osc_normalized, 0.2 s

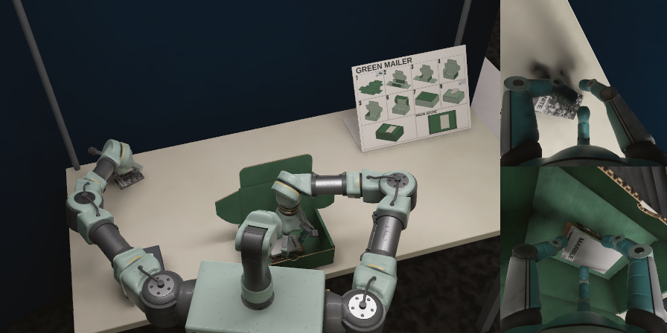R 423 -28 49, 0 0 -100, -39 92 0, 59, tips 0 -35 146, 32 20 147, -33 20 146. L 701 568 48, 59 25 -76, 71 29 64, 9, tips 0 0 146, 16 -9 109, -16 -10 108. Base. Camera -621 -119 1409, 70 13 -70, 14 -99 -4

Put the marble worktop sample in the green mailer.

[0.002, 0.002, -0.032, 0.000, 0.000, 0.000, 0.38, 0.000, 0.000, 0.000, 0.000, 0.000, 0.000, 0.000, 0.000, 0.000, 0.000, 0.000, 0.000, 0.000, 0.000, 0.000, 0.87, 0.000, 0.000, 0.000, 0.000, 0.000, 0.000, 0.000, 0.000, 0.000, 0.000, 0.000, 0.000]
